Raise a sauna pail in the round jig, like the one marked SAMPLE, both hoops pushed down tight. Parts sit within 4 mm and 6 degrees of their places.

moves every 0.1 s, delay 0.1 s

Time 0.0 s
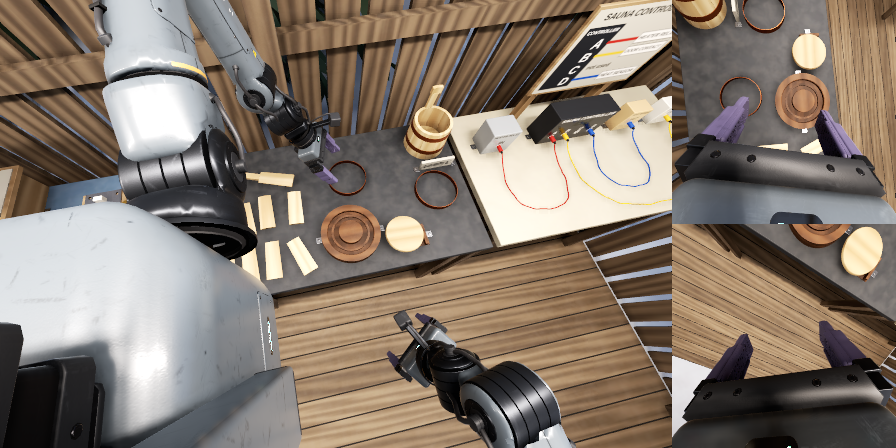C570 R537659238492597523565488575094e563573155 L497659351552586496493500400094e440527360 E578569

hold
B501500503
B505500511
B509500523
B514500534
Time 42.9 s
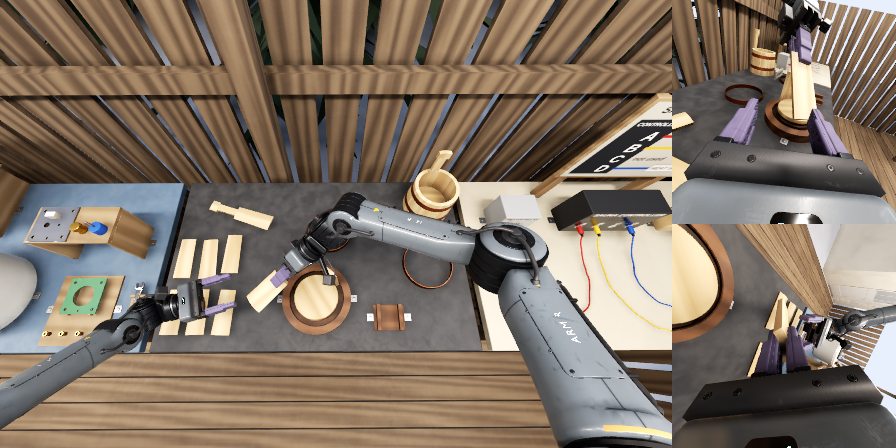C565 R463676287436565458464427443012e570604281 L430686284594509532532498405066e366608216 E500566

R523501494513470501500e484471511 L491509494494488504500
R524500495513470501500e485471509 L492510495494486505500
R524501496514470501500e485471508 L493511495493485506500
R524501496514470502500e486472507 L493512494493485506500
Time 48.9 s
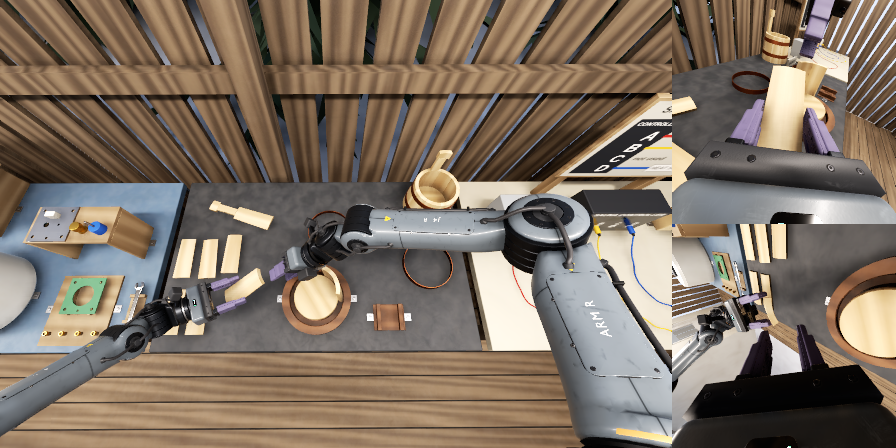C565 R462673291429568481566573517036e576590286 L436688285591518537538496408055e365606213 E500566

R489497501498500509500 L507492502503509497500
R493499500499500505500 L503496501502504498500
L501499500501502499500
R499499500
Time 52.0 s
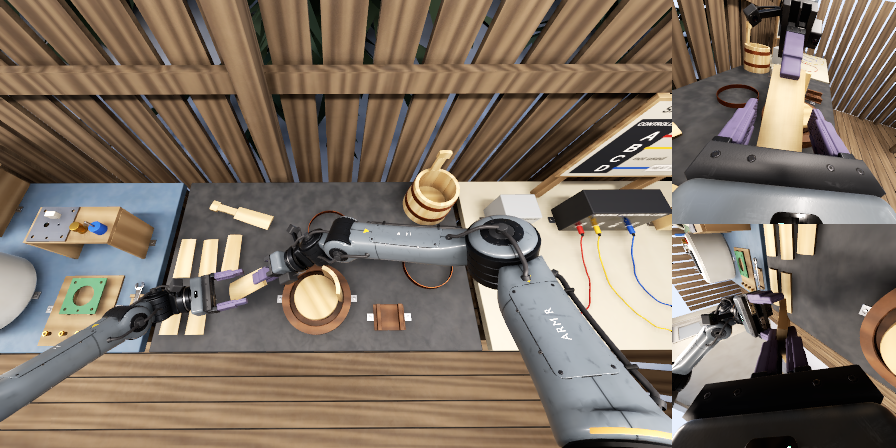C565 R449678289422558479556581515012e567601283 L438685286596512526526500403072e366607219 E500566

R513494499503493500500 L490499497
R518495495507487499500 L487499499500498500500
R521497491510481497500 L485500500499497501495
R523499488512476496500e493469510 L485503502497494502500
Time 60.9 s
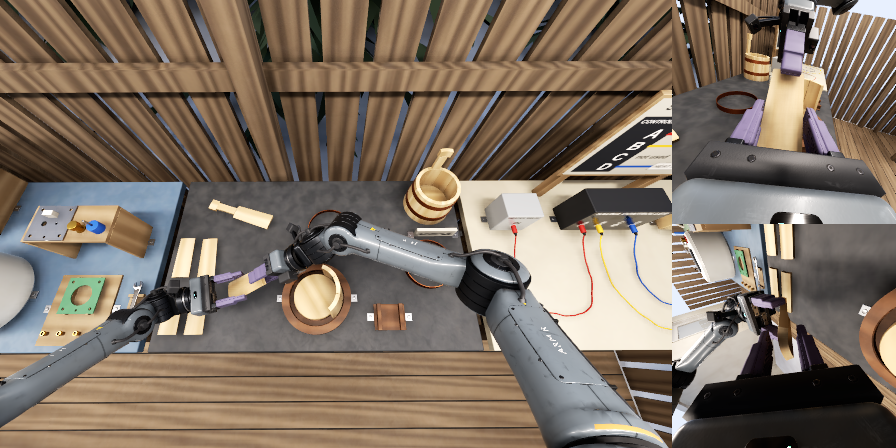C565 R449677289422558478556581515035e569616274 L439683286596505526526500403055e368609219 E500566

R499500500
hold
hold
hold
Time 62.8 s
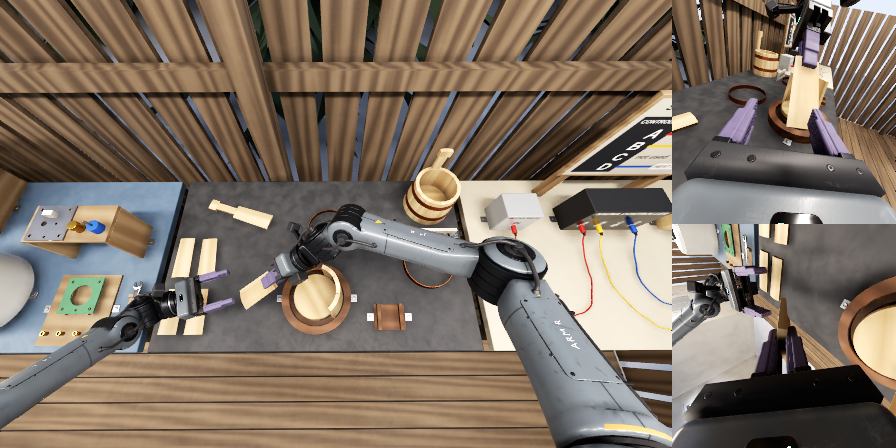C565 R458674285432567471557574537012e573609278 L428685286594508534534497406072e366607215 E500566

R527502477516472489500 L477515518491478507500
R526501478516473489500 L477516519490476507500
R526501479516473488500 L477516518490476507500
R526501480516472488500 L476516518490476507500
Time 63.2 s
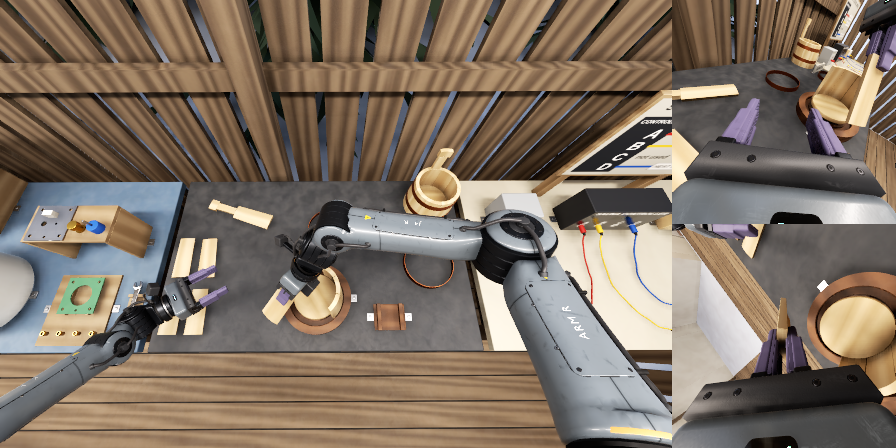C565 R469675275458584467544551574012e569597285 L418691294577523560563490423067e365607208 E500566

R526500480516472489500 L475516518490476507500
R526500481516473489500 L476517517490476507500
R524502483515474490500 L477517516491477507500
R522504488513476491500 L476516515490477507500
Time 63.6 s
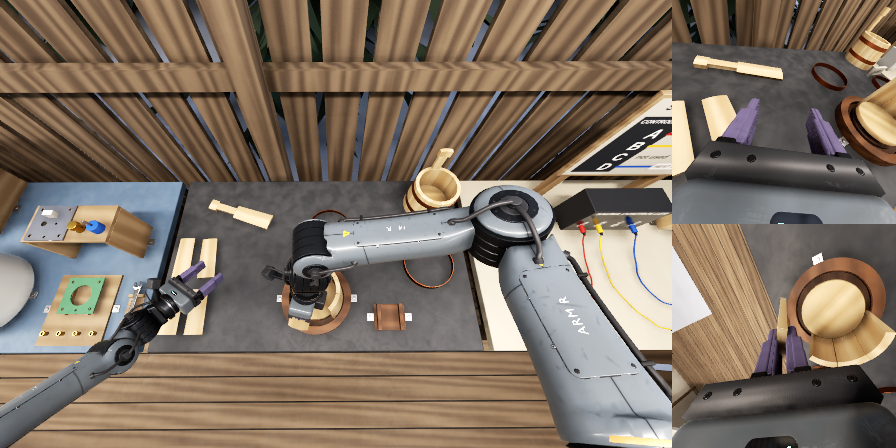C565 R481675266486597478514524596012e560586288 L407698302548540578587488452067e365607205 E500566

R518509494510479493500 L476515516490476507500
R512515501506483496500 L476515515490477507500
R509519505503487498500 L480514512491480507500
R505519508501490500500 L483511510493483506500
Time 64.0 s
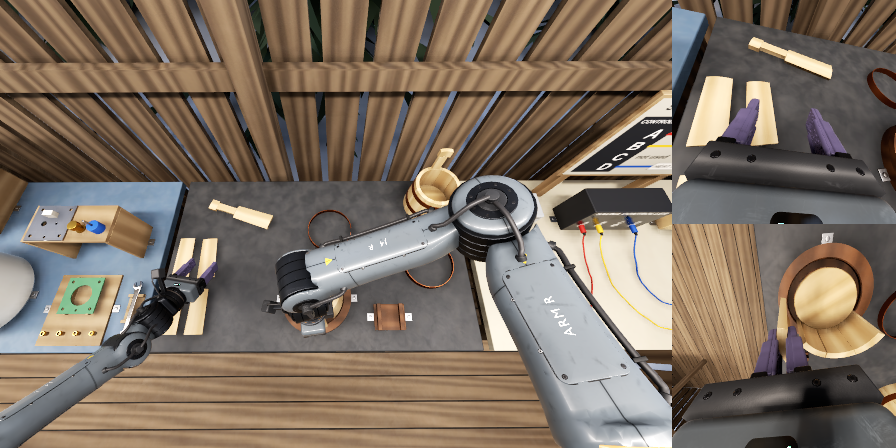C565 R489679263501600492483508598012e553582288 L396706308514556582599493487067e367610205 E500566

R503514506500494500500 L488508506495488504500
R502508504500497500500 L493504503497494502500
R500504502 L496502502499497501500
R500502501500499500500
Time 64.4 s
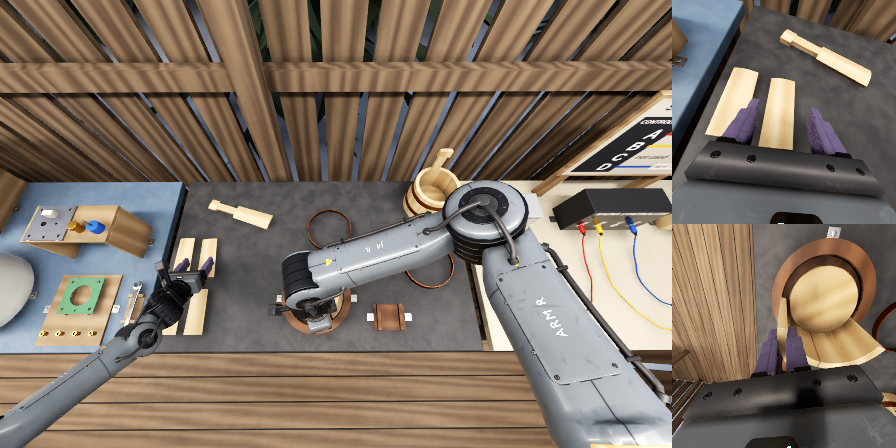C565 R491686266502600493473508596012e553584288 L391709311496563578600499506067e369614206 E500566

L501500501500499500500
hold
L500500500
hold
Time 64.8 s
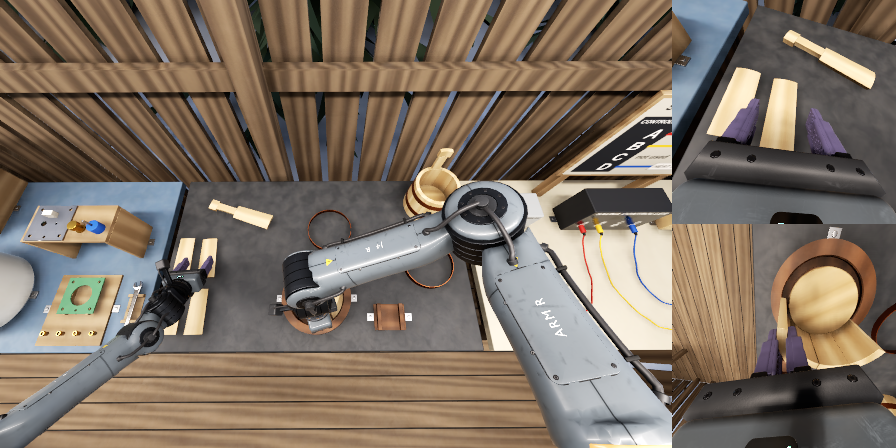C565 R491686266502600493472508596012e553584288 L390709312494563578600500508067e370615207 E500566

L500501500
R500501501 L500504502
R501502501500499500500 L500508504499500500500
R502504501500498500500 L500514506
R501505502500497500500 L500518507
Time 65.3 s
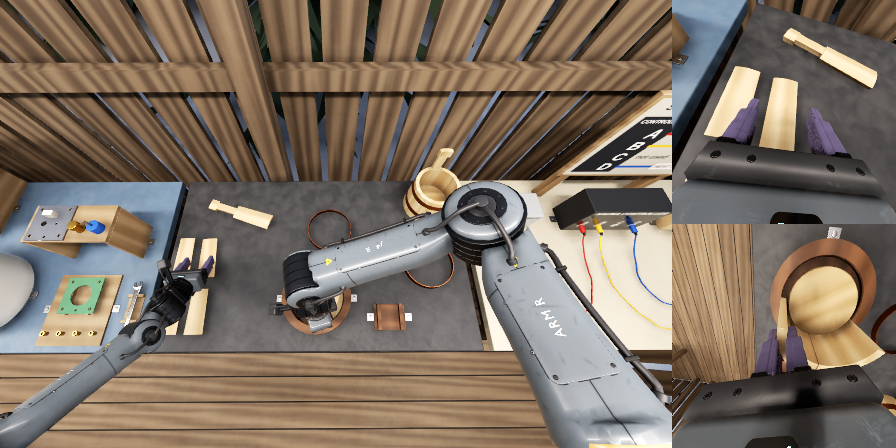C565 R491687266502600493471508595012e553585288 L390711313494563577600500508067e371616207 E500566

R502507502500497500500 L501519507
R501508501500497500500 L500518507
R501508501 L500514506
R500507501500499500500 L499510503
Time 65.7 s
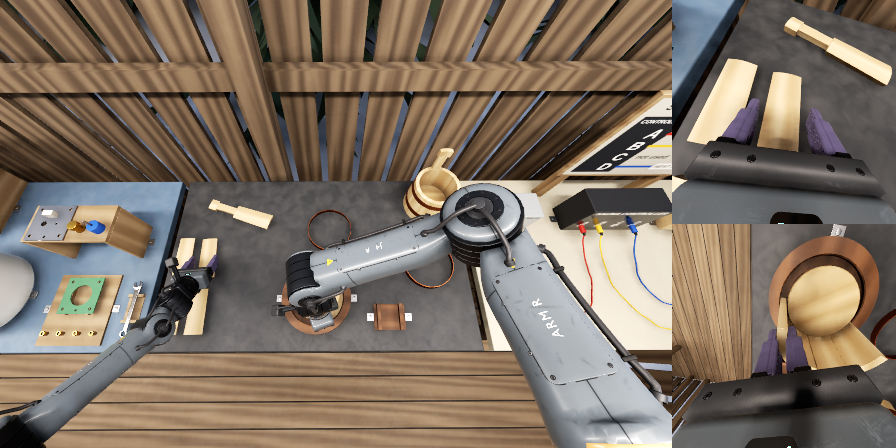C565 R492690267503600493467508594012e552586287 L390719316494563577600500508067e376623210 E500566

R500505500 L499506502
R500503500500500500519 L500504501500500500460
L500502501500500500460
L500501500500500500460
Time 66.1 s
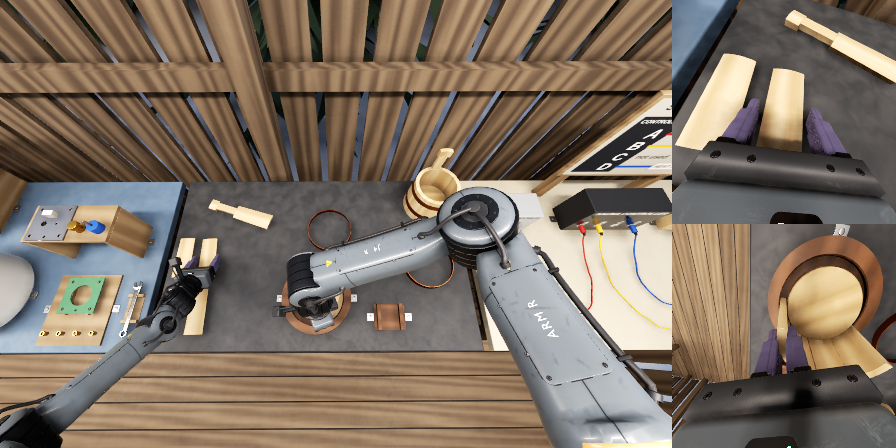C565 R492692267503600493466508594012e552587287 L390723317494563577600500508067e378625212 E500566

hold
L500500500500500500460
L500500500500500500490
L500500500500500500490
R500496500 L500497500500500501490
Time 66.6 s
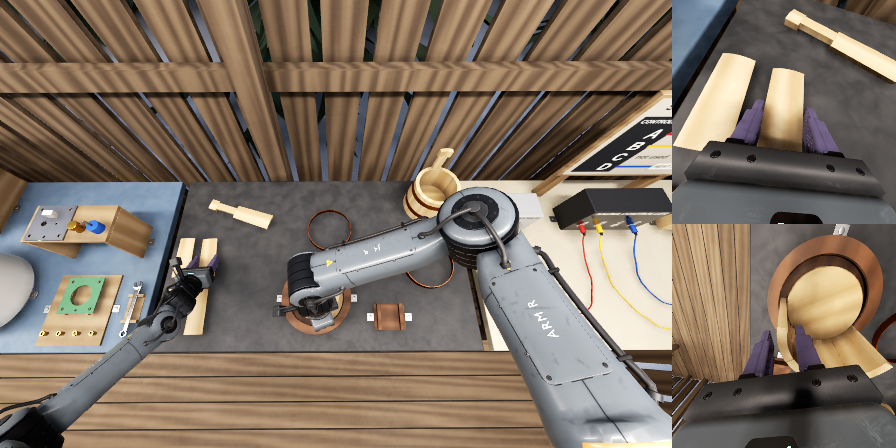C565 R492692267503600493466508594031e552587287 L390723317494563577600500508055e379625212 E500566

R500492500 L500493500
R500485501 L501488499500501499500
R499480501499501501504 L504483498501503498500
R495480502497505502500 L509479496503507498500
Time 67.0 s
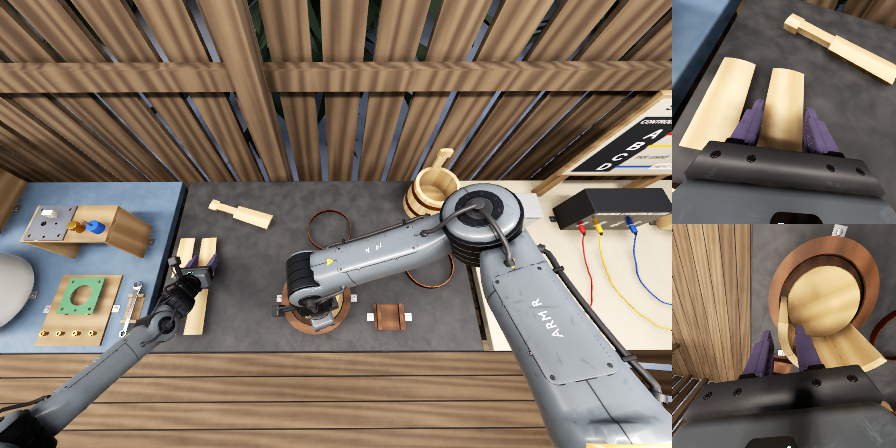C566 R495691268503600493466508594031e555588288 L393723317494563577600500508055e380626210 E500566

R493482504494511503500 L515478494505511497500
R488486507490517504500 L520479490507516495500
R483491510487522506500 L526480487508520494500
R480494511486525507500 L529482484509522493500
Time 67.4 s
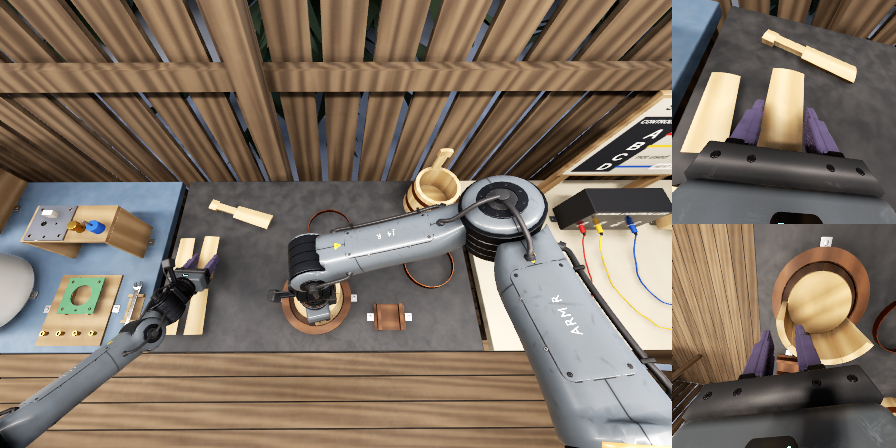C565 R488680269496599484481515597031e558583289 L397710314511557581599495490055e371616208 E500566

R480494512486526508500 L530482483510523493500
R480494512485526508500 L530482483510523493500
R479494513485526508500 L530482483510523493500
R479494514485526508500 L529481482510524493500
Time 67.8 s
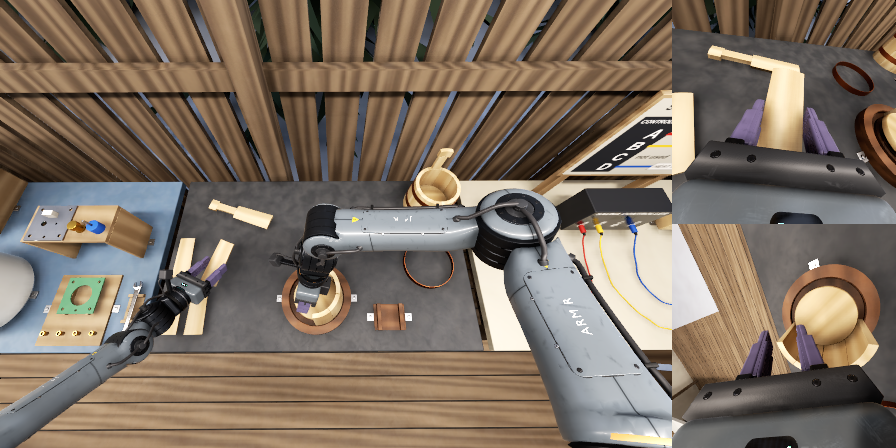C565 R479677275475591468516537592035e566590287 L410702307544543579589489456055e367611207 E500566

R479493515485527508500 L529481481509524493500
R479493515486527508500 L529481481509523492500
R479493516486526508500 L529482480510523492500
R479493516485526508500 L528482480510523493500
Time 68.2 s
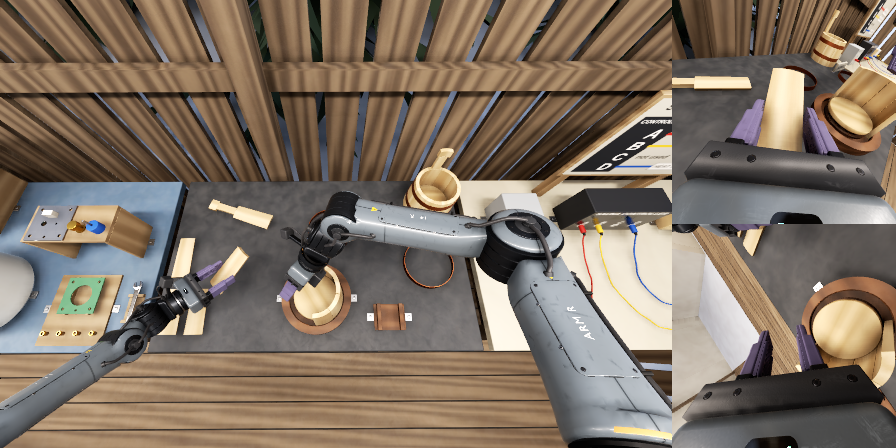C565 R470674281450579464544559568035e572599283 L423694298573526563567489426055e366609209 E500566

R480493517486526508500 L527482481509523494500
R482494515487524507500 L523484483508520494500
R484495514488522506500 L518487486507517495500
R489496510492516505500 L512491490505512496500
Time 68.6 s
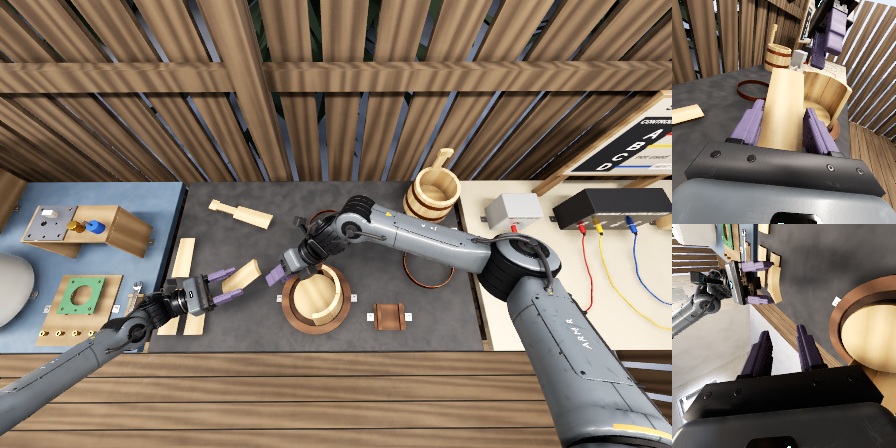C565 R461671288429565472557576532035e577609277 L434686289592511538538496408055e367609215 E500566

R494497506496509503500 L507495495503507498500
R497499503498504502500 L505498497
R498500501499502501500 L502499499501501500500
L500500499500501500500
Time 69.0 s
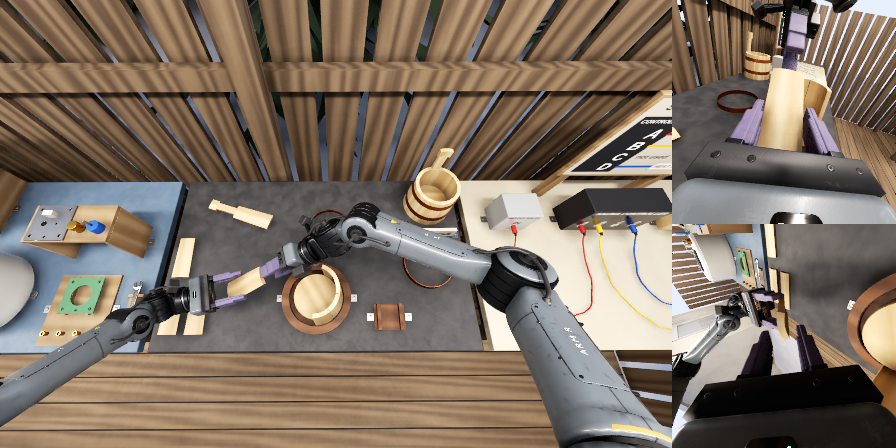C565 R458670292422559479556581516035e578614274 L438683286596506526526499404055e367609219 E500566

hold
hold
R497502498
R493504497
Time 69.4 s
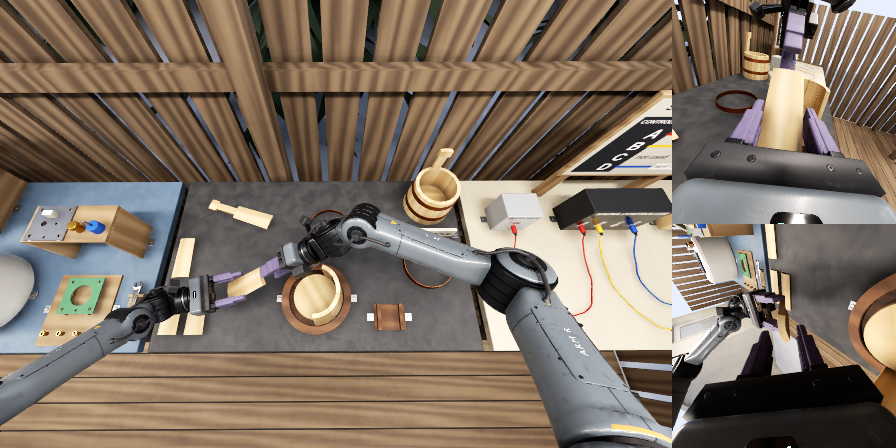C565 R458670292421558479556581515035e578614274 L438683286597506525525499403055e367609219 E500566

R488508496
R485510496
R484510495499500500500
R486510496
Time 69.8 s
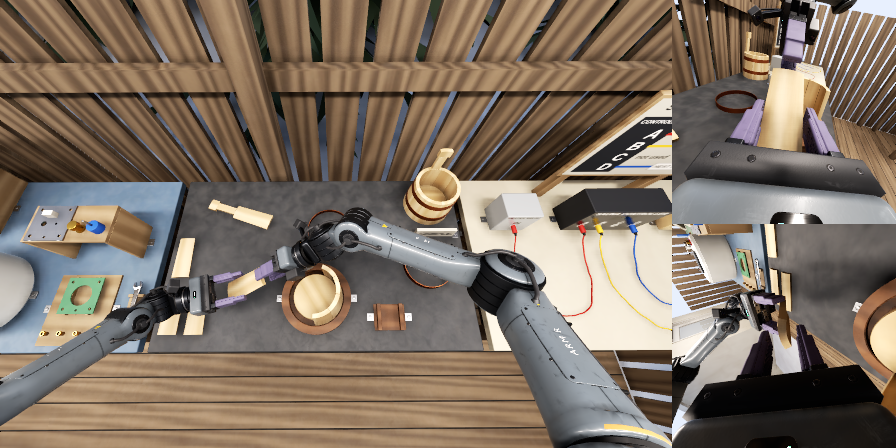C565 R453673290422558479556581515035e574616274 L438683286597506525525499403055e367609219 E500566

R490507498
R495503499500500500464
R498502500
hold
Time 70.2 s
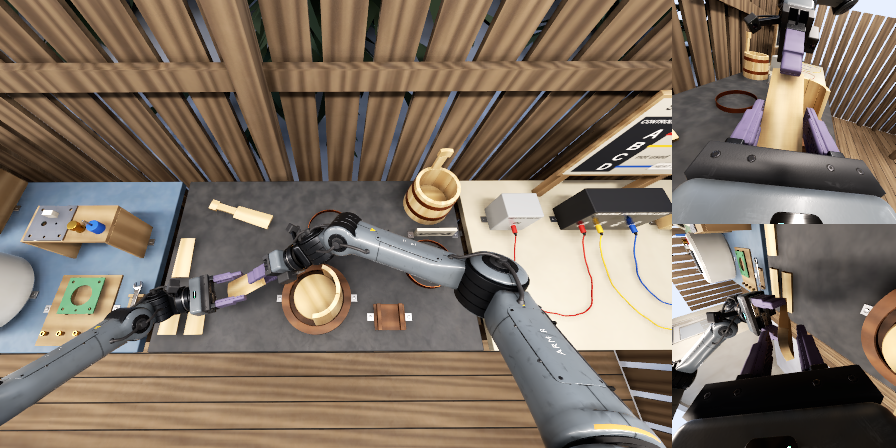C565 R448676289421558478556581514035e569617273 L438683286597506525526499403055e367609219 E500566

R500500499
hold
hold
L500500501500499500517
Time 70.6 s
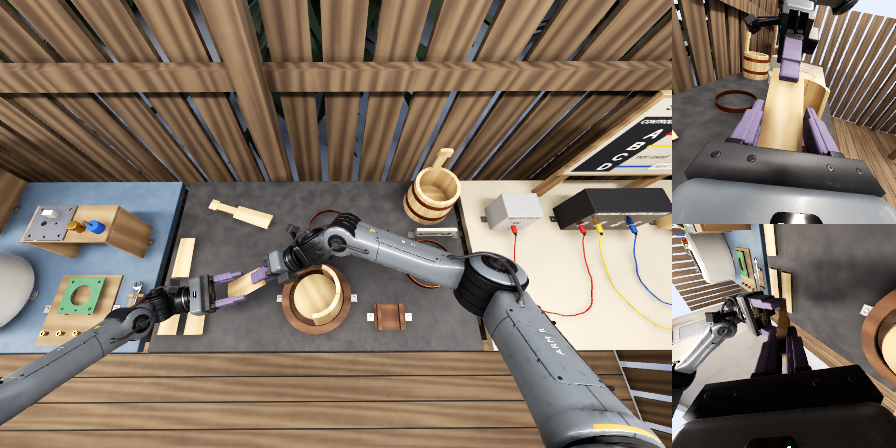C565 R448677289422558478556581514013e569617273 L439683286597506525525499403055e367609219 E500566

hold
hold
hold
L500500499500500500500
hold
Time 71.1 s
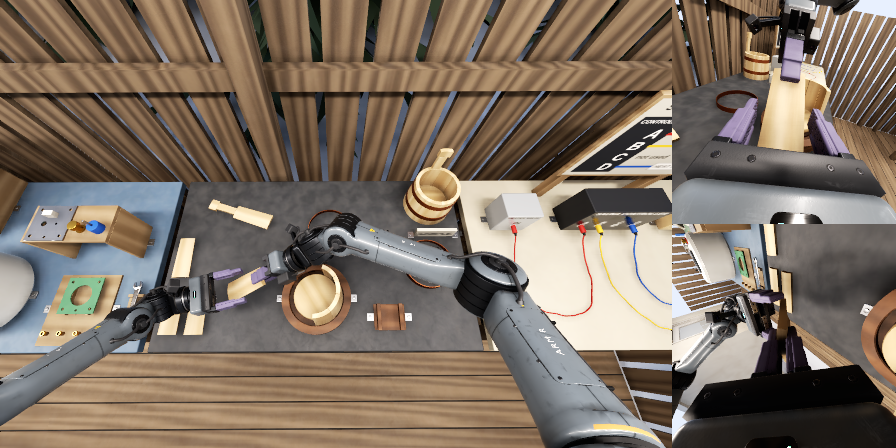C565 R448677289422558478556581514012e569617273 L438683286596506526526499403072e367609219 E500566

L499500500
R502498501 L496500499
R504497501 L492500498
R508496499502498499500 L486500496500499500500
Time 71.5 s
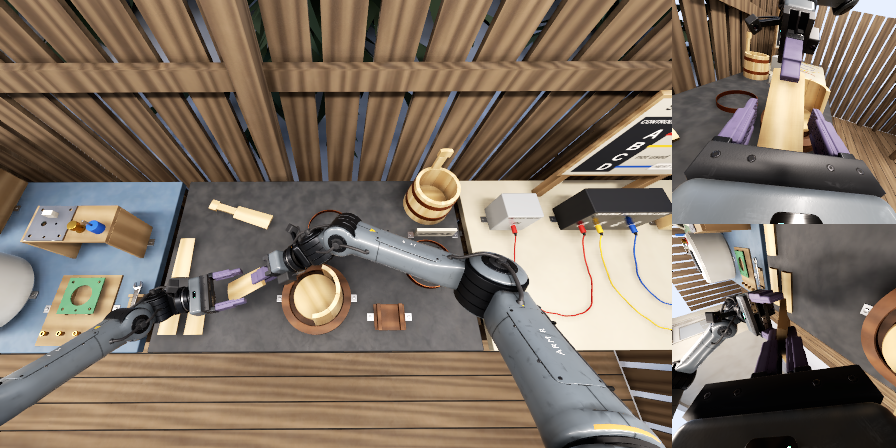C565 R448676289422558478556581514012e569617273 L438683286596506526526499403072e367609219 E500566

R512495497504496496500 L480501494499497501495
R515496491506492492500 L476505493496492503500
R516498485508488488500 L474509493494487504500
R517500480511485484500e490472516 L474513491492482506500
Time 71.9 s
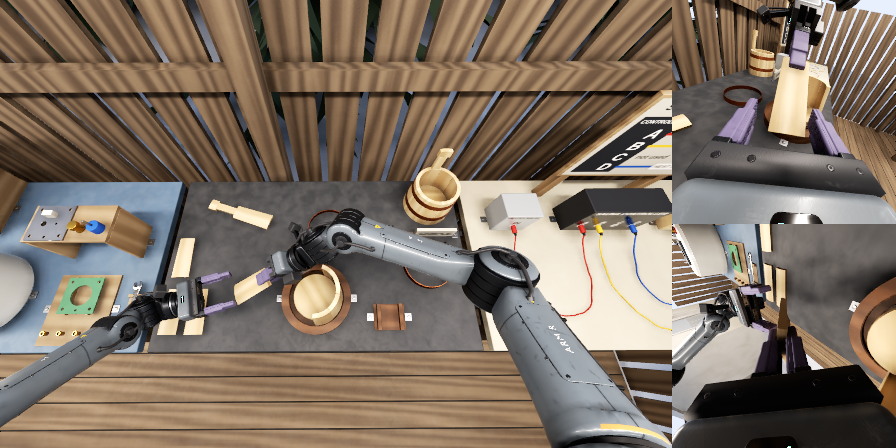C565 R453675287427564477560576523012e572614276 L430684284595509531532497405072e365606215 E500566

R519501476513483481500 L475516491490478508500
R519501475514482480500 L475517492489475508500
R520501476515481480500 L475518491488474508500
R520501477515481480500 L474518490488475509500
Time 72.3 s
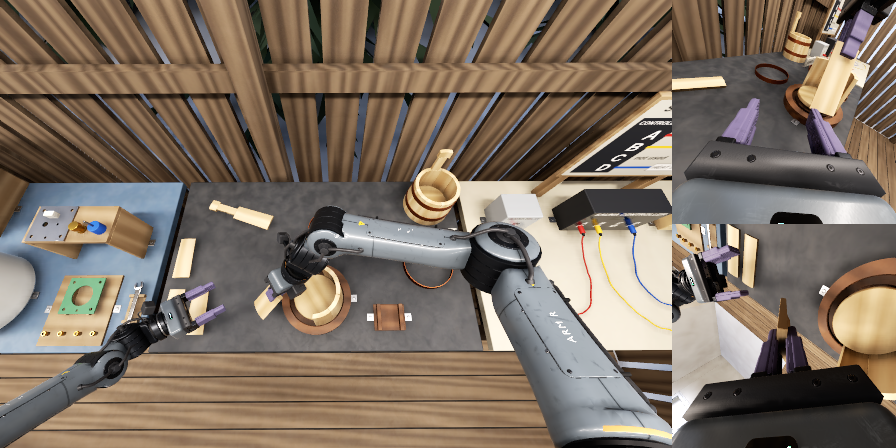C565 R462676277453585476568552551012e566603282 L418692280578525557561489421067e362602204 E500566

R520501478514482480500 L473518490489475509500
R518503482512483483500e463470506 L473517489489475509500
R517507487510484486500e467473503 L474518488488475508500
R516512493507486490500 L474518488488475508500
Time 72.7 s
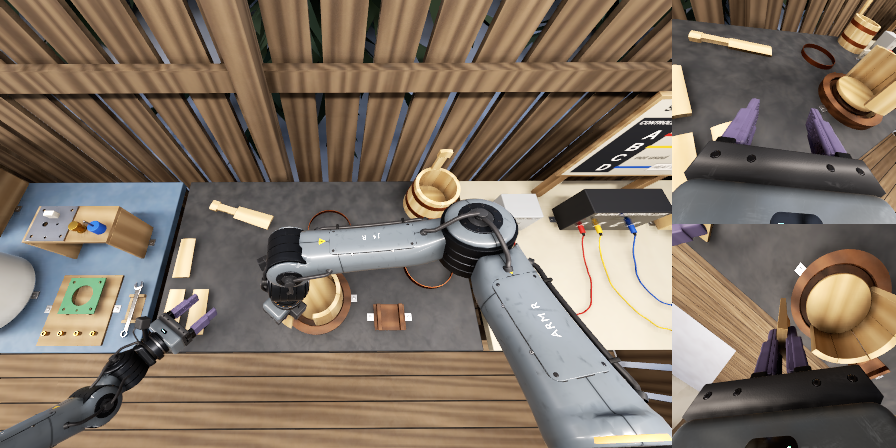C565 R470676268485598487560519577012e551590286 L406700275548546575587488452067e360596198 E500566

R513516497504488495500 L474518487489475509500
R511518501502490498500 L477516487490478508500
R509516503500492499500 L481513489491481507500
R505512503500495500500 L486509493493487505500
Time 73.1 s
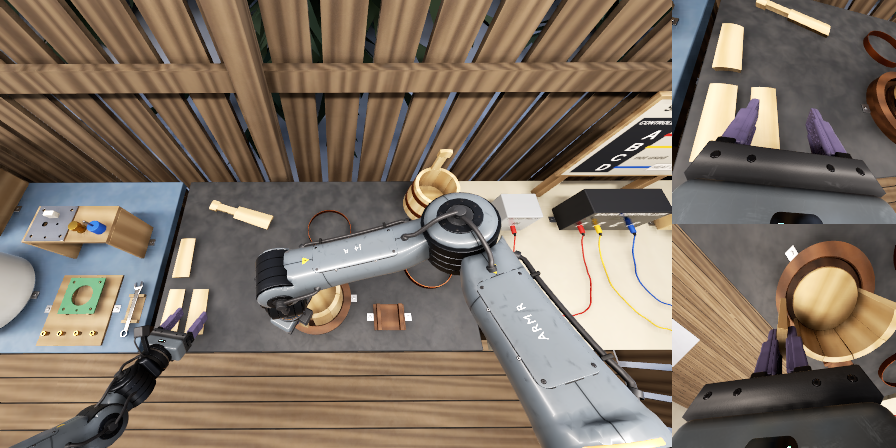C565 R476683266496600493546507589012e545589286 L395707270513563577599494488067e361596195 E500566

R503507501500497500500 L492505496496492503500
L495503498
R501501500 L498502499499498501500
hold
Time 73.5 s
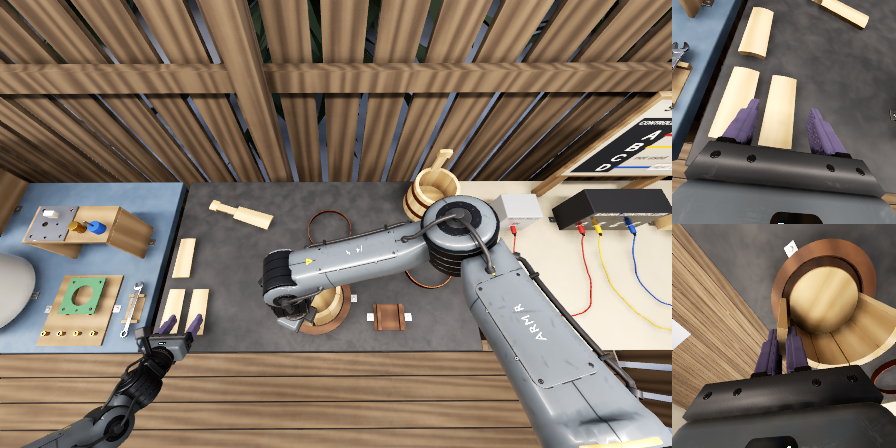C565 R478687267497600493540507591012e546590285 L390710267498568573600499503067e361597194 E500566

L501499500500500500500
hold
hold
R500501500500499500500 L500505502
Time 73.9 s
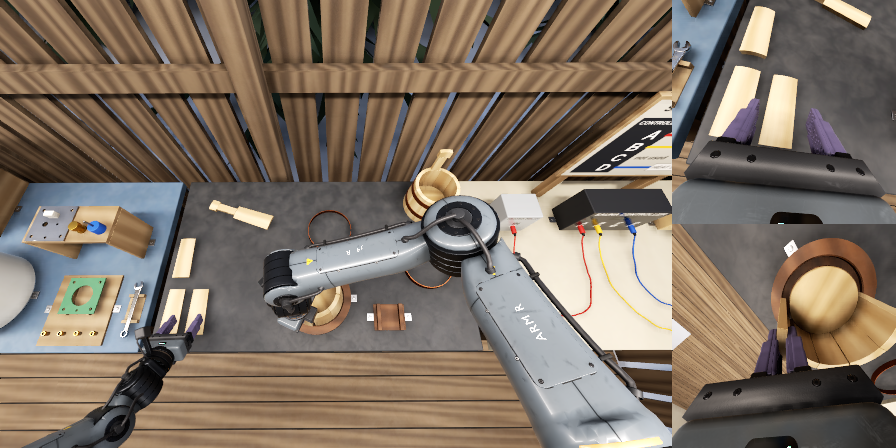C565 R478687267497600493541507591012e546590285 L390710267497568573600500504067e361597194 E500566

R501502501500498500500 L499510504
R502504501500498500500 L500514507500501500500
R503505501500497500500 L500518508
R503507501500497500500 L500520508
